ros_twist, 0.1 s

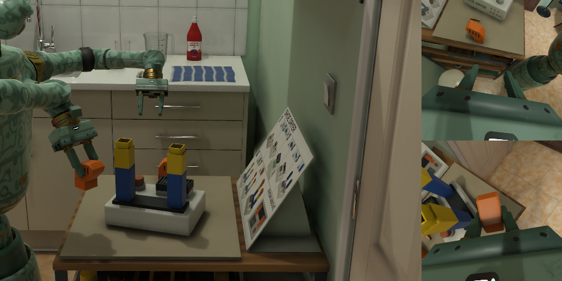R 451 -268 197, 49 -35 -80, -57 -82 1, 40. L 496 307 174, 6 -71 -70, -100 -9 0, 57. Base. Camera 881 -1621 794, -8 93 -35, 99 10 2

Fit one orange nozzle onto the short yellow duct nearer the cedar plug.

right_twist: {linear: {x: 0.007, y: 0.010, z: 0.089}, angular: {x: 0.00, y: 0.00, z: 0.69}}
right_gripper: {position: 0.000}
left_twist: {linear: {x: 0.000, y: 0.000, z: 0.000}, angular: {x: 0.00, y: 0.00, z: 0.00}}
left_gripper: {position: 0.057}
cmd_vel: {linear: {x: 0.000, y: 0.000}, angular: {z: 0.00}}
